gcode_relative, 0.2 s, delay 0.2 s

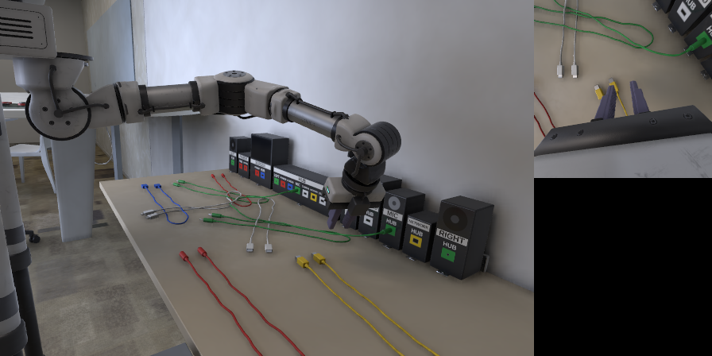R 732 -304 103, 18 47 -86, 93 -36 0, 25. Base. Camera 211 -796 380, 53 81 -25, 84 -54 4

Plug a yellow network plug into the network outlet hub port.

G91 G1 X-4.9 Y1.9 Z-15.8 A-0.2 B0.3 C2.3 S25.5
